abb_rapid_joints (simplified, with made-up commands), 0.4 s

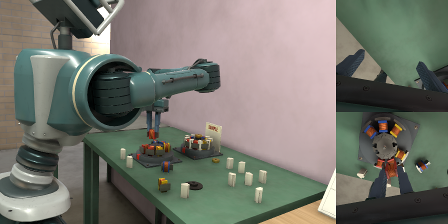R joints 98 6 -94 91 -82 87 -115, 406 53 962, 1 -1 -100, 35 -94 1, 23. L joints 115 72 -117 107 -83 85 -113, 417 369 951, 0 0 -100, 56 -83 0, 110. Torso joints 366. Base. Camera -286 -784 1206, 67 73 -16, 74 -67 5
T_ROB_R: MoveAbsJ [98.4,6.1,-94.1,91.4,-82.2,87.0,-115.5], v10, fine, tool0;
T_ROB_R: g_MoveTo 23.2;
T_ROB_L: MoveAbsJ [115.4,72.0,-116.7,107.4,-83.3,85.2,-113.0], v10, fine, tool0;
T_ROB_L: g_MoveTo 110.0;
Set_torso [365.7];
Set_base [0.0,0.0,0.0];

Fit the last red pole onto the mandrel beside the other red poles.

T_ROB_R: MoveAbsJ [94.7,-4.8,-95.0,80.1,-85.2,85.2,-134.6], v200, fine, tool0;
T_ROB_R: g_MoveTo 0.2;
T_ROB_L: MoveAbsJ [115.4,72.0,-116.7,107.4,-83.2,85.2,-112.9], v10, fine, tool0;
Set_base [-0.2,-0.2,0.0];
